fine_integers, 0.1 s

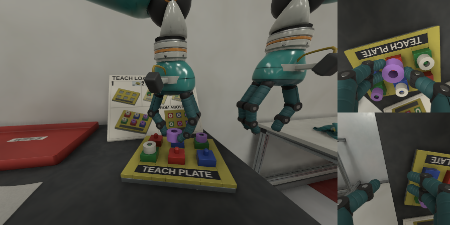R 455 -185 141, 1 2 -100, -17 98 2, 43, tips 0 -31 145, 12 30 146, -12 29 146. L 440 18 124, 9 -4 -99, 33 94 -1, 27, tips 0 23 145, 12 -20 147, -12 -22 147. Base. Head 5 15. Camera 201 8 233, 96 8 -26, 9 -100 0
45485,-18456,14109,-2690,31193,358,4336,0,-3083,14506,1152,2978,14632,-1151,2948,14603,43988,1797,12403,5151,29986,-383,2708,0,2299,14523,1151,-2047,14653,-1152,-2191,14651,0,0,0,880,2623

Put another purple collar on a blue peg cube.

42923,-21413,14170,-3384,31177,223,4311,0,-3030,14500,1152,2987,14625,-1152,2902,14596,45097,-1463,11905,5151,29958,-412,1243,0,565,13894,1151,-772,14236,-1152,-786,14234,-12,18,0,875,2623
